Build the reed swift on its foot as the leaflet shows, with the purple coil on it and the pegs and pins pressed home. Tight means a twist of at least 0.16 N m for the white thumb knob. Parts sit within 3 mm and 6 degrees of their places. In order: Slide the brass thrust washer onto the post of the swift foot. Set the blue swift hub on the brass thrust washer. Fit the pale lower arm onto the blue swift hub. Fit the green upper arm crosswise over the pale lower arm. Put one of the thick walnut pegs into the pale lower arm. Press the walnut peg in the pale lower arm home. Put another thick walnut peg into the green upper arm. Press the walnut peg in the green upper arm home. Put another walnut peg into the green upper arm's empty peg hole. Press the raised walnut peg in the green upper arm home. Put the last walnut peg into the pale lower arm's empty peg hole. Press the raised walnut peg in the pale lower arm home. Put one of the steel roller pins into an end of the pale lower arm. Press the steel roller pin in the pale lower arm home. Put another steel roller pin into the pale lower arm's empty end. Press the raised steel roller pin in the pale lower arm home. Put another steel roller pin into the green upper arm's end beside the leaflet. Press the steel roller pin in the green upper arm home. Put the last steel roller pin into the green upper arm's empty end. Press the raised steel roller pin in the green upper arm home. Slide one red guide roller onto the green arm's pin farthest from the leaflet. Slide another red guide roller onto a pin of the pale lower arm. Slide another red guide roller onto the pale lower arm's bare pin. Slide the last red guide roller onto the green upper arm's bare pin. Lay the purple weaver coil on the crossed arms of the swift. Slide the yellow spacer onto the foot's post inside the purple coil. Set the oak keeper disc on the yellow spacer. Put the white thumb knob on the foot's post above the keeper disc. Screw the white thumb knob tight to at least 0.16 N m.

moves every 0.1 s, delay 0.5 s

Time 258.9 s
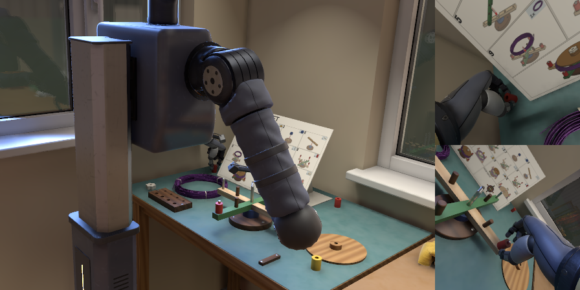C516 R556642575525597507550481585019t515523624i515571625m506543573r490541565l478539558e546606471 L505659712490599510433500426006t515468624i515438626m506456569r490460561l479460556e432594641

R509476509502501500500 L501471490500503500500m500499498r499499499
R520480520503501500500 L499465481500503500500
R531487531504502500500 L498463470499504500500
R536494536504503501500 L497466462499504500500r500498499l500499500
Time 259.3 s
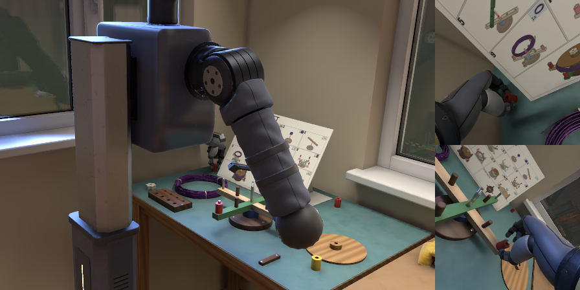C516 R556641575524597507550481585020t515522624i515571625m506543574r490540566l479539559e547606471 L505658712490599510433500426006t515469624i516438626m506456566r491460558l479460553e432594641

R537499538504503501500e513499532 L495469457500504500500
R538502538505502500500e513497531 L494472453500504500500
R538505538505502500500e510497531 L494474451499504500500
R538507538505503500500e507497533 L495478450499505500500
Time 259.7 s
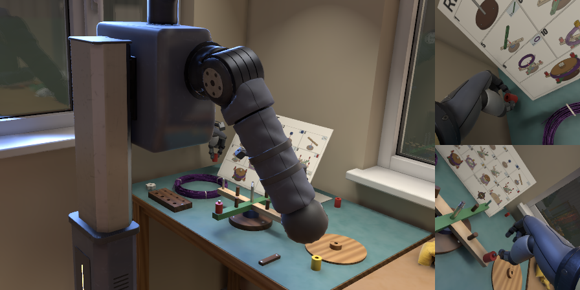C516 R562632581525596510551478583020t515522624i515571625m506543574r490540566l479539559e550606476 L505644706490599510430501429007t515469624i516438626m506455563r490458556l478459551e426592643

R538509538505503500500 L495480449499505501500
R538511538505502501500 L495482449499504501500
R537513537505502501500 L496484448499504500500
R536516536505503500500 L497486446499505500500
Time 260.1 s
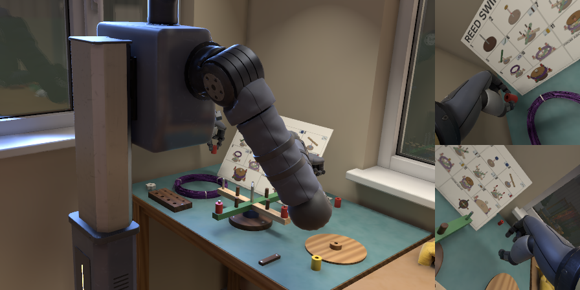C516 R576631597524596514554475580020t515523624i515571625m506543574r490540566l479539559e556605490 L504632689491599511426501433007t515469624i516438626m506455563r490457556l478458551e414589641

R533519533505503500500 L498488445500505500500
R527521527505502500500 L500492445500504500500
R520522519504501499500 L502496446499504501500
R510521510502501499500 L508502449499505501500
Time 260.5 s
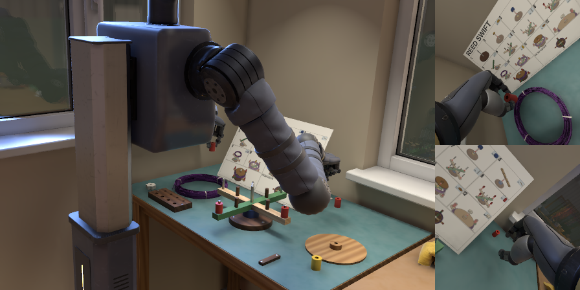C516 R593635614523595520558470576020t515523624i515571625m506543574r490540566l479539559e558603506 L502622667492599512422501438007t515469624i516438626m506455563r490457556l478458551e408588639

R503517503 L514509455500505500500
R500509500 L519516472500504500500e521516488
R500503499 L520521489499503500500e515509494
L514519499
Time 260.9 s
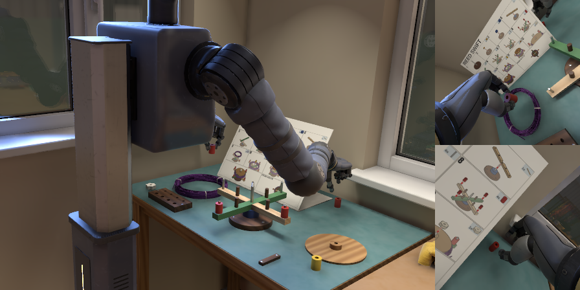C516 R607643629523594526561466572020t515523624i515571625m506543574r490540566l479539559e558599523 L502617643493599513418501443007t515469624i516438626m506455563r490457556l478458551e409593635

L506515501500501500500
L501508500
Lt502488497
L500500500
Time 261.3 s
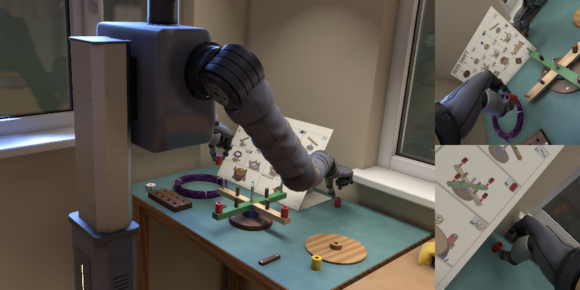C516 R609650632523593527561464570020t515523624i515571625m506543574r490540566l479539559e556598528 L509622625493599513414501449007t515469624i516438626m506455563r490457556l478458551e418601629

hold
hold
hold
hold
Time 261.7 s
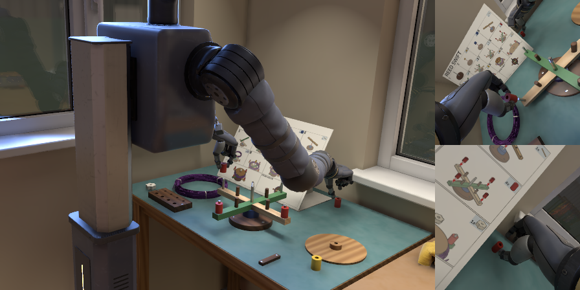C516 R609650632524593527561464571020t515523624i515571625m506543574r490540566l479539559e556598528 L512627625493599513413500450007t515469624i516438626m506455563r490457556l478458551e419603628

R501504500 L500504501
R503510502 L501509502
R504515504500501500500 L502512502
R505518505 L501511502
R504516504 L500509501499500499500
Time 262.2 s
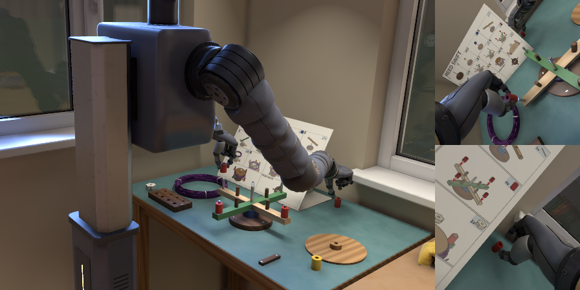C516 R609650632523593527561464571020t515523624i515571625m506543574r490540566l479539559e556598528 L512627625493599513413500450007t516469624i516438625m506455563r490457556l478458551e419603628

R503511503 L500507500
R501505501 L500506499
L500506499
L500509500
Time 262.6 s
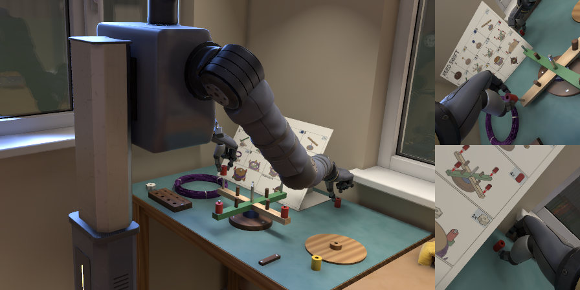C516 R610653633524593527561464570020t515523624i515571625m506543574r490540566l479539559e554597531 L512630625493599513413500450007t516469624i516438625m506455563r490457556l478458551e418603627

R500500500 L500511500
L500512500
L500512499
L499510499501500500500
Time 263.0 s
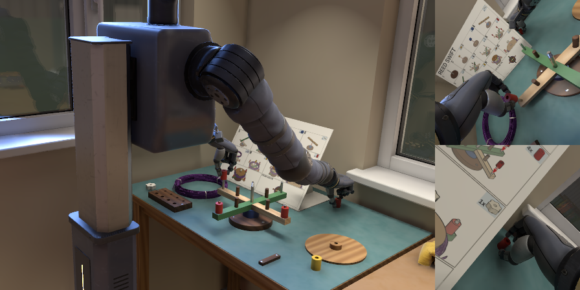C516 R612659634524593527562464570020t515523624i515571625m506543574r490540566l479539559e553595537 L512634626494599512413500450007t516469624i516438625m506455563r490457556l478458551e417603626

L499508499502500499500
hold
hold
hold
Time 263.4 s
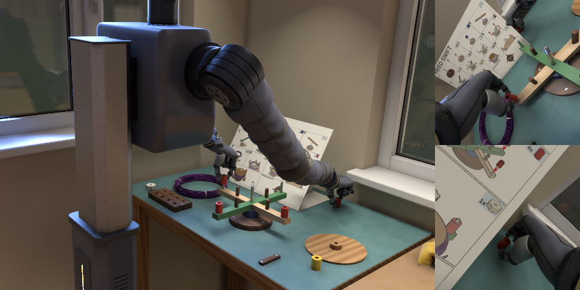C516 R612659634524593527562464570020t515523624i515571625m506543574r490540566l479539559e553595537 L513638626494599512413501450007t516469624i516438625m506455563r490457556l478458551e416604625

Rt500505500i500495500 Lt500494498i500506498
L500500500t500499500i500501500
Rt500505500i500495500 Lt500502500i500499500
Rt500504500i500495500 Lt500503500i500497500
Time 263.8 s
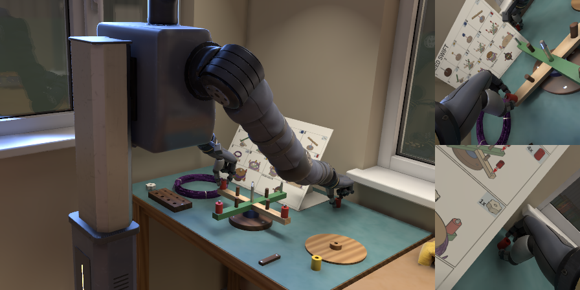C516 R612659634524593527562464570020t515523624i515571625m506543574r490540566l479539559e553595537 L512642625495599513413502450007t516469624i516438625m506455563r490457556l478458551e415604624

Rt500504500i500495500 Lt500504500i500496500
Rt500504500i500495500 Lt500507500i500493500m500500502r500501502l500501501
Rt500501500i500498500 Lt500505500m500501505r500504503l501502505
Rt500504498i501494498m500500499 Lm500500506r500501505l500501503
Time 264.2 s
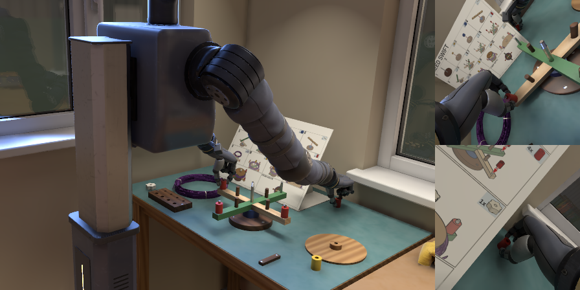C516 R612659634524593527562464570014t515526624i515567625m506543574r490540566l479539559e553595537 L512642625495599513413502450008t516469624i515438626m506455563r490457556l478458551e415604624

Rt501509497i502490496m500500497r500500497l500500498 Lm500500506r500501503l501501505
Rt501512496i502489496 Lm500500503r500499505l501501504
Rt501512497i501491497m500500497r500500497l501500497 Lt499500500m500500502
Rm500500497r500500497 Lm500500502r500499503l500501502
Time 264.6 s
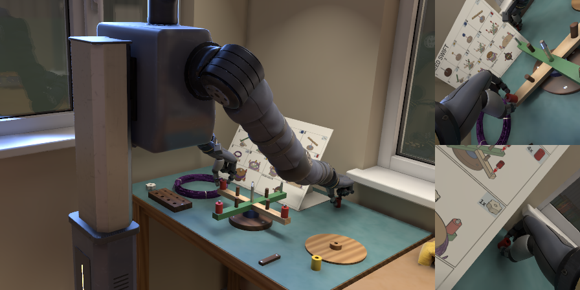C516 R612659634524593527562464570009t515530625i515563626m506543574r490540566l479539559e553595537 L512642625495599513413502450017t516475625i515431626m506455564r490458557l478459552e415604624

Rm500500497l501501498 Lm500500502r500500502
Rm500500497r500500497l500500498 Lm500500502l500500501
Lm500500502r500501501
R500497500m500500497r500500497l500500498 L500497500r500501501
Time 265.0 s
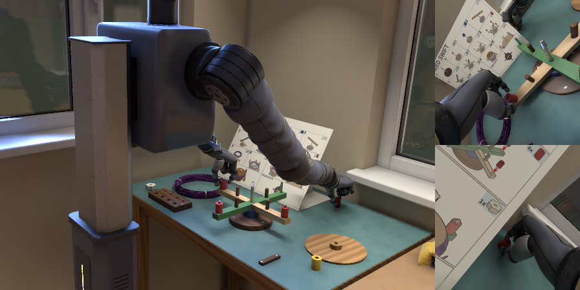C516 R612659634524593527562464570007t515530624i516561625m506544572r490540563l479539557e553595537 L512642625495599513413502450019t516477624i516429626m506456570r490459563l479461558e415604624

R500492500 L500491500
R498488495500499500500m500500497r499501498l500501498 L500485504m500500501
R494485488500497500500e511508471 L501479510499500500500
R486482483500496500500 L501483522498501500500
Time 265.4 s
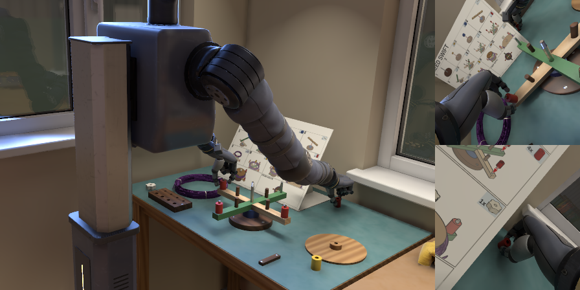C516 R612659634524593527562464570007t515530624i516561625m506544568r490540561l479540555e553595537 L512642625495599513413502450019t515477624i516429626m506456572r490459565l478461559e415604624

R476478482501494501500m500501498r500501499l500501499 L502493538497502499500
R467475484500493501500 L502503550496502498500
R462472486500492500500 L501509554495501498500
R460472488500492500500r500501499 L501513553495501498500
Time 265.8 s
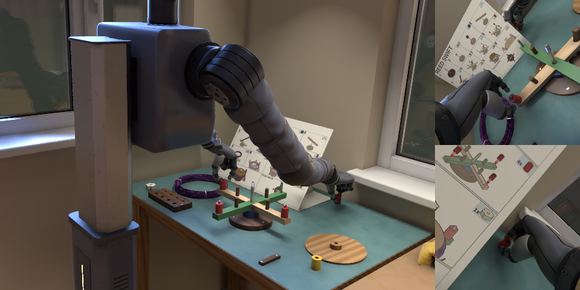C516 R611655633524593527561464571007t515530624i516561625m507544565r490541558l479540552e554596533 L512638627495599513413502450019t515477624i516429626m506456574r490460566l479461559e415604625

R460474489500492500500e503501477 L502516551496502498500
R459474491500492500500e503500482 L502518544496502498500
R458475493500493500500e501501487 L501520535497501498500
R458476495500493501500e499502492 L500520523498501499500
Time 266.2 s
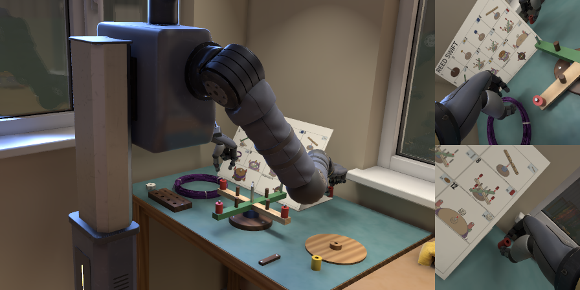C516 R600645625521593529555464576008t515530624i516561625m507545563r490542557l478542551e558601516 L513636644497600508412501452019t515477624i516429626m506456574r490460566l479461559e413597633

R459478497500493501500e498502496 L500517510
R463484501500494500500 L500512502
R470491506500495500500
R479499507500496500500 L500501499
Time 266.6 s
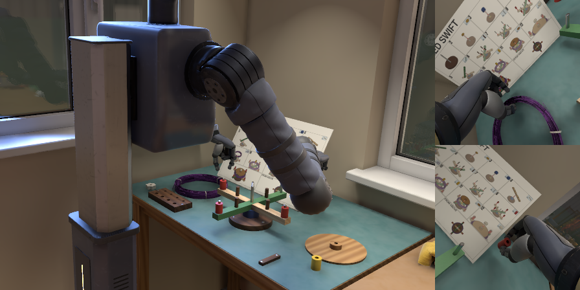C516 R581633620518593532545464582008t515530624i516561625m507545563r490542556l478542551e559603505 L513643665499600501411500455019t515477624i516429626m506456574r490460566l479461559e412590639

R490506505
R498508502
hold
hold
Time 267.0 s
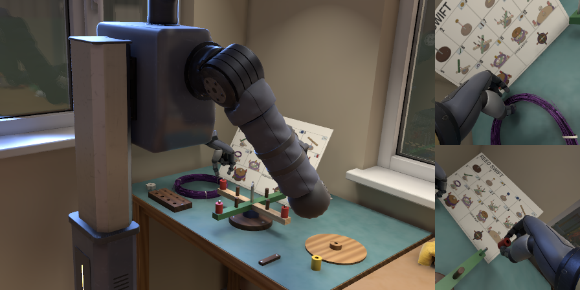C516 R566625619515593533538464585008t515530624i516561625m507545563r490542556l478542551e558604503 L513649669500600500411500455019t515477624i516429626m506456574r490460566l479461559e414591640

hold
hold
hold
hold
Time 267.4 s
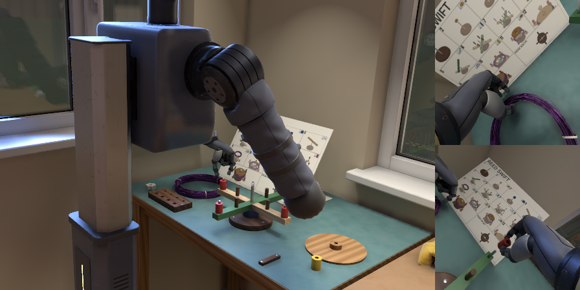C516 R560627621513593534535464586008t515530624i516561625m507545563r490542556l478542551e555605505 L513650669500600500411500455019t515477624i516429626m506456574r490460566l479461559e414591639

hold
Lt500501500i500498500
Lt500509501i501490501m499499511
Lt500521501i502480501m498489532
Lt500529499i505472499m498459546
Lt501526497i504476497m500446538
Li506486497m502455518
Li504494499m502472503
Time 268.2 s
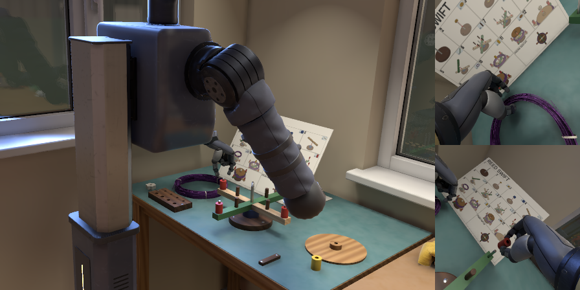C516 R560627621513593534535464586008t515530624i516561625m507545563r490542556l478542551e555605505 L513650669500600500411500455020t515477624i516429626m506456574r490460566l479461559e414591639

Lt500503500
hold
hold
R500502500497500501500 L500501502t500487501i500510501m500506499
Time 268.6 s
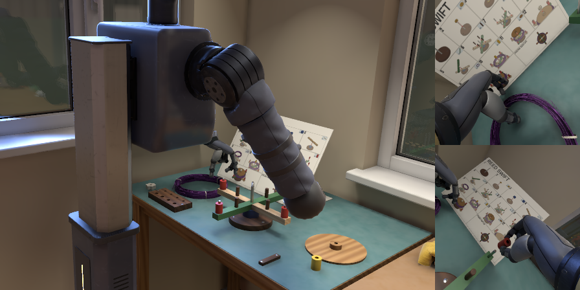C516 R560627621513593534535464586008t515530624i516561625m507545563r490542556l478542551e555605505 L513650669500600500411500455079t515505624i520400626m504421623r490460566l479461559e414591639

R500504501494500502500 L500502505t500483501i500515501m500512499
R500504502493499503500 L500503507t500485501i500514501m500511500
R501505503493500503500 L500503507t500487500i500512500m500513500
R501505502492500503500 L500502506t500487500i500512500m500513500
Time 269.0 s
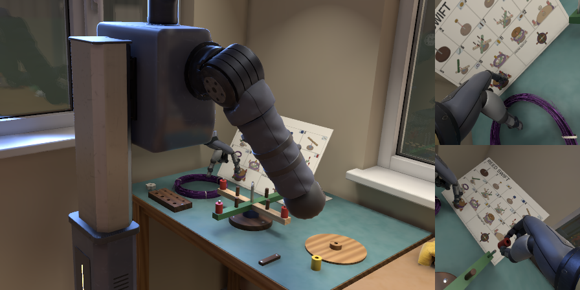C516 R560627621513593534535464586008t515530624i516561625m507545563r490542556l478542551e555605505 L513650669500600500411500455096t515513623i524394624m506394626r490460566l479461559e414591639

R500505502492500503500 L500503505t500488500i500511500m500512500
R500506501494500502500 L500504505t500496500i500504500m500512500
R500506501497500501500 L500505504t500498500i500505500m500505500
R500506500498500501500 L500506503t500498500i500503500m500504500
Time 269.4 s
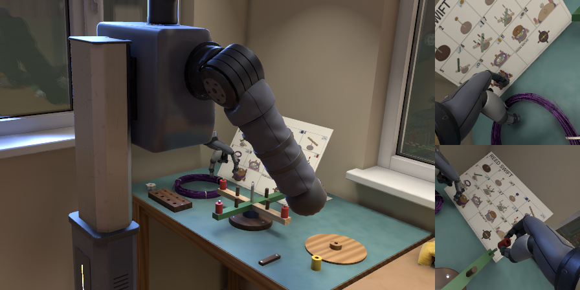C516 R560628621511596527535471589008t515530624i516561625m507545563r490542556l478542551e557604507 L513651671500600500411500455076t515497624i524408625m506404625r490460566l479461559e415591640

R500506500 L500506502t500497500m500501500
R500506500500500500500 L500506501t500499500m500502500
R500507499 L500507500t500497500i500502500m500502500
R500509499 L500507500t499500500i500500499m500501500
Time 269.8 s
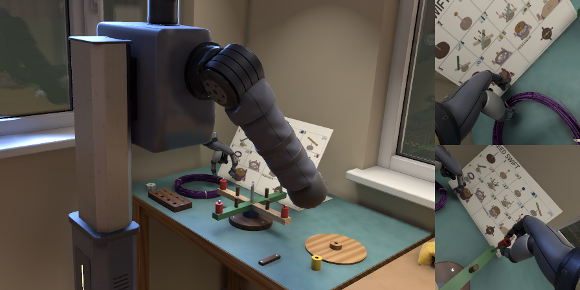C516 R560631622507598517536481591008t515530624i516561625m507545563r490542556l478542551e558602512 L513652673500600500411500455051t515485624i524420626m506417625r490460566l479461559e415591640

R500512499 L500506500i500500499
R499513500 L499506500t500501500i500499500
R499512500 L499507499
R499510500501500499500 L500507499
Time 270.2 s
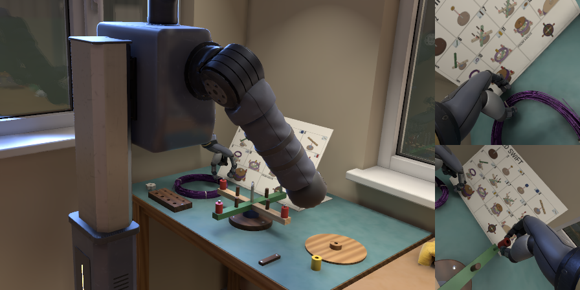C516 R560634622506599515536484592008t515530624i516561625m507545563r490542556l478542551e557602513 L513654675500600500411500455044t515483624i524424626m506423625r490460566l479461559e416592640

R499508499 L500506500
R500504498 L500503500
R501501498 L500501500
R501500499
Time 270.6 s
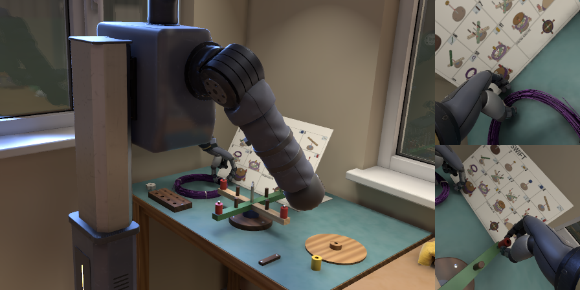C516 R560639622506599515536484592007t515531624i515561625m507545563r490542556l478542551e556603512 L513658675500600500411500455043t515482624i524424625m506424625r490460566l479461559e417593639

hold
hold
hold
hold
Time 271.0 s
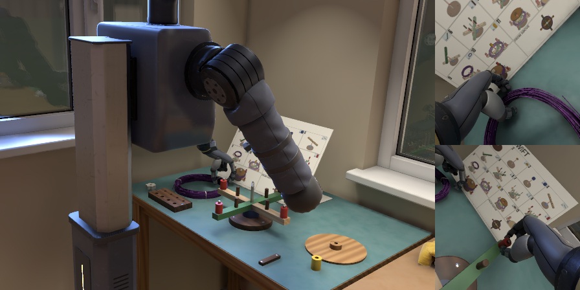C516 R560642621507599515536483592007t515531624i515561625m507545563r490542556l478542551e555604511 L513660675500600500411500455043t515482624i524424625m506424625r490460566l479461559e417594638

hold
hold
Rt501505499i501496499 Lt500495500i500505500m500505500
Rt500501500i500499500
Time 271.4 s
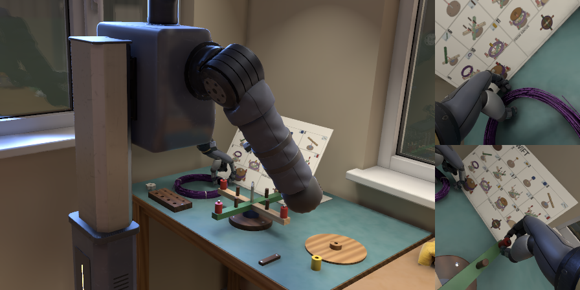C516 R560642621507599515536483592007t515531624i515561625m507545563r490542556l478542551e555604511 L513660675500600500411500455043t515482624i524424625m506424625r490460566l479461559e418594638

Rt500498500i500501500 Lt500495500i500505500m500505500
Rt500497500i500503500 Lt500496500i500505500m500505500
Rt500496500i500504500 Lt500496500i500505500m500505500
Rt500495500i500506500m500500502r500499502l500499501 Lt500496500i500505500m500505500
Rm500499507r500497503l501497503 Lt500496500i500505500m500505500
Rt500497500i500504500m500498508r500499506l501498505 Lt500496500i500505500m500505500
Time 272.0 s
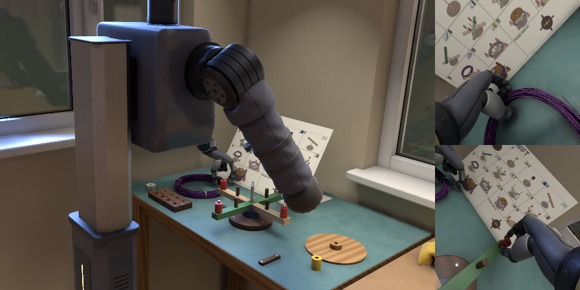C516 R560642621507599515536483592008t515530624i516562625m507545563r490542556l478542551e555604511 L513660675500600500411500455037t515479624i524427625m506428625r490460566l479461559e418594638

Rm500499507r500499504 Lt500495500i500505500m500505500
Rm500500505r500500503l500500502 Lt499500500i500505500m500505500
Rm500500502r500500502l500500502 Lt500501500i500505500m501500500
Rm500500502r500500502
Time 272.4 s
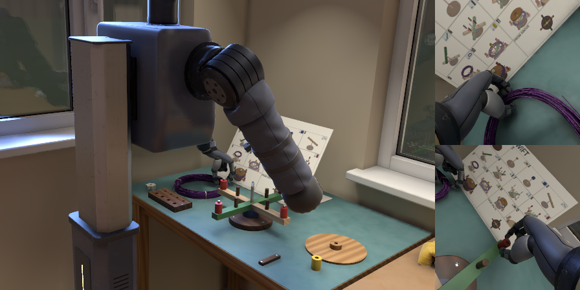C516 R560642621507599515536483592015t515526624i515567625m507545563r490542556l478541551e555604511 L513660675500600500411500455026t515474624i524433625m506434625r490460566l479461559e418594638

Rr500500502l500500502 Lt501489498i499502499m500504499r500500499l500500499
Rr500500502l500500502 Lt502480495i499506498m499508497r500500497l501500497
Rr500500502 Lt502475492i498509496m499510495
Lm499510495r500500497l501499497
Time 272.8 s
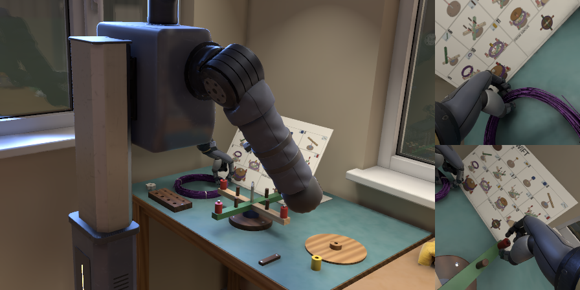C516 R560642621507599515536483592019t515523624i515571625m507543572r490540562l479539556e555604511 L513660675500600500411500455018t515472625i524439626m506438626r490460566l479461559e418594638

Li498511496m500512495r500500497l501500498
Lr500500497l500500498
Lr500500497l500500498
hold
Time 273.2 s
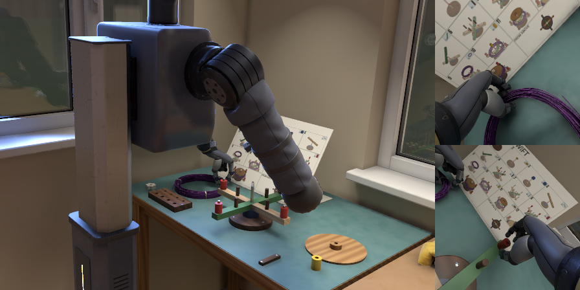C516 R560642621507599515536483592019t515523624i515571625m507543574r490540564l478539558e555604511 L513660675500600500411500455016t515471625i523440626m506439626r490460565l479461558e418594638

Lr500499497l500499498
R500497500t500497500i499503500 L500497500
R500491500e505496500 L500491499
R501485496i500502500e507495497 L500483500500501500500r499499499l500499498
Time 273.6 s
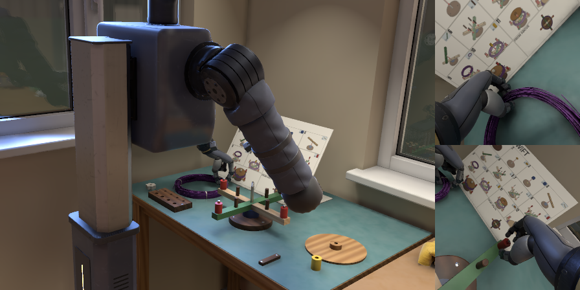C516 R560642621507599515536483592019t515523624i515571625m507543574r490540566l478539559e555604511 L513660675500600500411500455015t515469624i523440625m507440625r490460561l479460555e418594638

R502481489500501500500e507497492 L500475500500502500500
R503483478500503502500e507499482 L502465496500503500500
R504491463500504504500 L506457490500504501500m498511495r500499499
R506497452500504504500 L511456482499505501500
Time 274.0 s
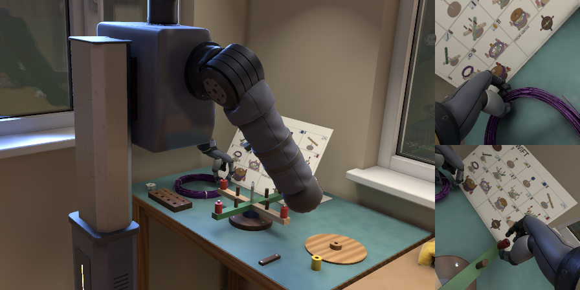C516 R560642621507599515536483592020t515523624i515571625m507543574r490540566l478539559e555604511 L513660674500600500411500455015t515470624i523440625m507440625r491459558l479460553e417594638

R507501447499505505500 L516459473499506501500
R507503446499505505500 L520465466500506501500e514497507
R507505447499505505500 L522471461500506501500
R507506448499505505500 L523477458499506502500
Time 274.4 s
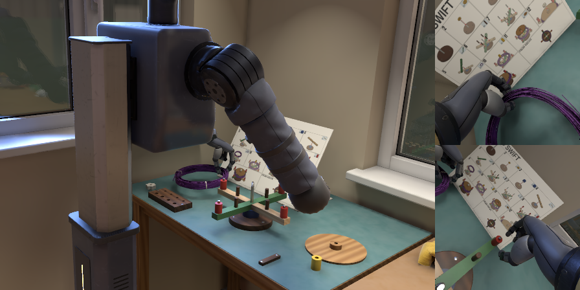C516 R561634614506599515539484590023t515520624i515573625m507543574r490540566l478539559e558603507 L513647673500600500409500459015t515470625i523441625m507440625r490458557l478459551e415590641

R507506448499505505500 L525481457499506502500
R507507447499505505500e499474448 L526484456499506501500
R506508447500505505500e499468450 L526488455499506501500
R506509448500505504500 L526491454500506501500
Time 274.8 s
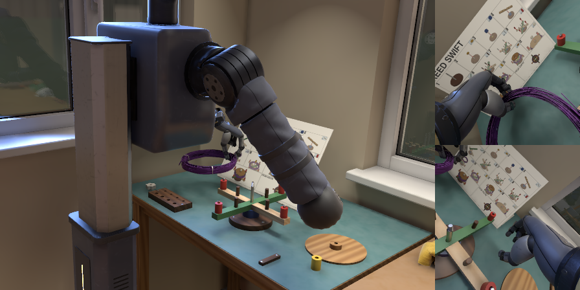C516 R565635591500599514547487587023t515520624i515573625m507543574r490540566l478539559e560602486 L521630661499600500406499467015t515470625i523441625m506440625r490458556l478459551e418587645

R507510448499505505500 L527493453500506501500
R507511449499505505500 L527496453499506501500
R506512450499505505500 L526500454499506501500
R505513455499505504500 L525504455500506501500
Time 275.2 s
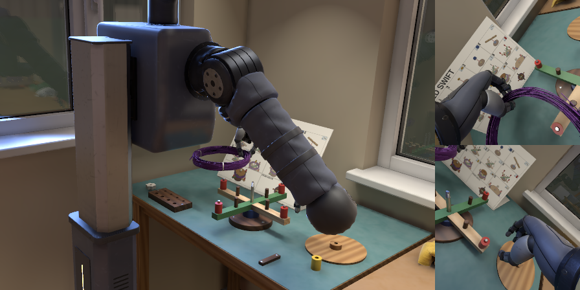C516 R568638568494599514554492583023t515520624i515573625m507543574r490540566l478539559e560593462 L533622642497600499403497475015t515470625i523441625m506440625r490458556l478459551e430591645

R505514463499504503500 L524508456500506501500t500477492m500510496r500499500
R503515476500502502500 L520513462500505501500
R501515489500501501500 L515518472500504501500
R501511497 L508520483499503500500
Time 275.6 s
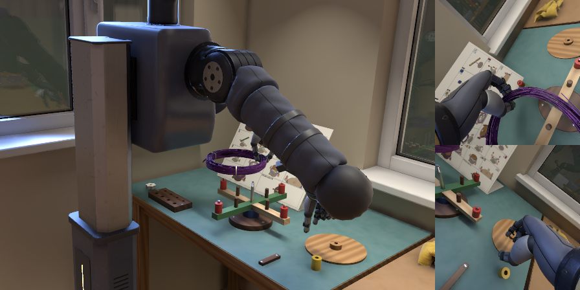C516 R571642545488598514561497579023t515520624i515573625m507543574r490540566l478539559e559576443 L545620622496600499401496484015t515470625i523441625m506440625r490458556l478459551e447595640

R500505500 L503517493
R499501501 L500511498
hold
hold
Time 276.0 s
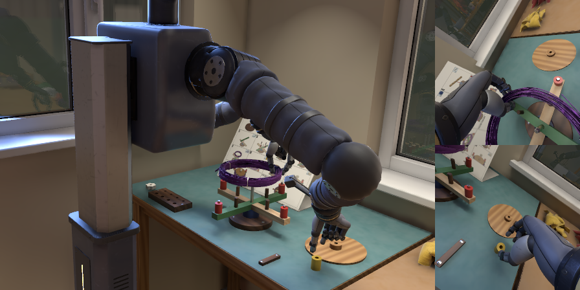C516 R573648531484598514565500576023t515520624i515573625m507543574r490540566l478539559e558564435 L554623605494600500400494492015t515470625i523441625m506440625r490457556l478459551e461599631

hold
hold
hold
hold
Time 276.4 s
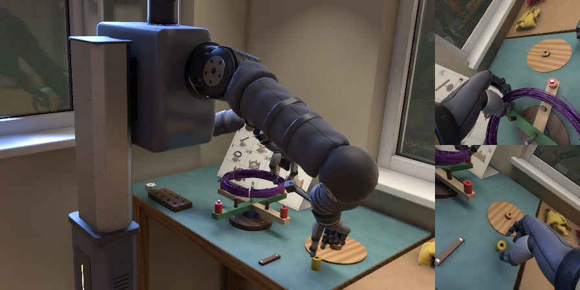C516 R573651531484598513565500576023t515520624i515573625m507543574r490540566l478539559e557566435 L557631601494600499400494495015t515470625i523441625m506440625r490457556l478459551e462601628

L500500500
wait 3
R500503500 L499504501501500501500
R500508500 L499508501
R499513500500501501500 L499511501
R499515500 L499512501501500501500
R499513500 L500513500
